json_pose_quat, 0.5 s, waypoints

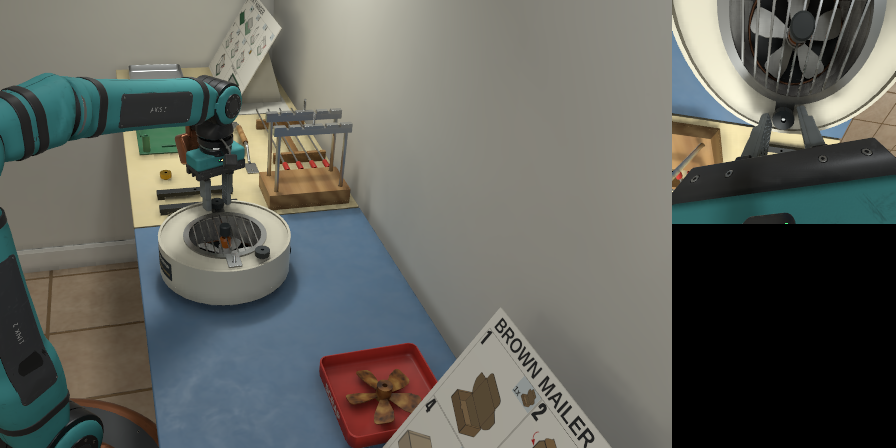R 286 416 107, 1 0 -100, -74 -67 0, 37. Camera 504 -803 837, 2 85 -53, 100 2 8
{"arm": {"position": [0.286, 0.416, 0.107], "rotation": [0.001, -0.914, 0.406, -0.003], "gripper": 0.037}}

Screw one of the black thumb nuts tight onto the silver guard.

{"arm": {"position": [0.287, 0.416, 0.107], "rotation": [0.001, -0.979, 0.204, -0.002]}}
